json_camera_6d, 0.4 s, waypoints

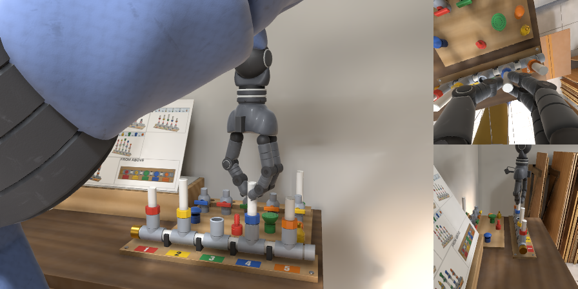R 72 91 706, 1 99 14, 79 8 -61, 6, tips 0 -15 176, 15 12 178, -15 14 177. Camera 1168, -1 -99 -14
{"arm": {"position": [0.072, 0.091, 0.706], "rotation": [0.615, -0.112, 0.781, 0.789, 0.080, -0.609], "gripper": 0.006, "thumb": [0.000, -0.015, 0.176], "index": [0.015, 0.012, 0.178], "middle": [-0.015, 0.014, 0.177]}}

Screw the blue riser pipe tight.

{"arm": {"position": [0.074, 0.090, 0.706], "rotation": [0.988, -0.025, 0.150, 0.152, 0.135, -0.979], "gripper": 0.000, "thumb": [0.000, 0.002, 0.168], "index": [0.015, -0.001, 0.172], "middle": [-0.015, 0.000, 0.172]}}
